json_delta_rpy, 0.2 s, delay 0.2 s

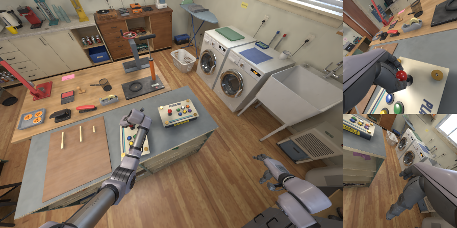R 398 -420 194, 0 0 -100, 100 0 0, 96, tips 15 -12 123, 26 105 124, 5 106 125, -16 106 122, -40 102 103. L 550 381 107, 0 0 -100, -14 -99 0, 28, tips 15 -26 124, 22 -69 125, 5 -69 125, -11 -40 65, -27 -38 58. Base. Head 11 57. Camera 228 14 855, 53 11 -84, 20 -98 0

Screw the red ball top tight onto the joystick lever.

{"left": {"position": {"x": -0.2, "y": -0.1, "z": 0.8}, "rotation": {"roll": 0.2, "pitch": -0.2, "yaw": -21.7}, "grip": 0.13, "thumb": {"thumb_x": 0.2, "thumb_y": -1.1, "thumb_z": -0.2}, "index": {"index_x": -0.1, "index_y": 1.2, "index_z": -0.8}, "middle": {"middle_x": 0.0, "middle_y": 1.2, "middle_z": -0.6}, "ring": {"ring_x": 0.0, "ring_y": 0.0, "ring_z": -1.3}, "little": {"little_x": -0.1, "little_y": 0.0, "little_z": -1.2}}}
